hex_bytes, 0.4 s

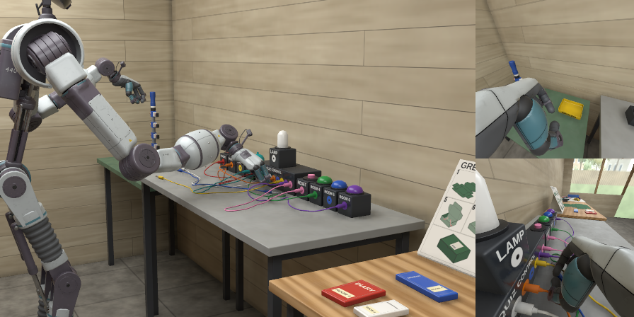R 110 520 2352, 46 88 13, 35 -4 -93, 0, tips 24 42 133, 28 67 136, 9 54 93. L -490 251 3013, 43 88 -18, -38 0 -92, 10, tips 24 -37 133, 26 -80 135, 9 -54 93. Base. Camera 553, 0 17 98, 100 1 0

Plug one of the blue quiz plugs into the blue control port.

80F7F7803800800800FF68018457F97FD7D77F5800800800800800800800800800EB0800800800800800800800800800800800800
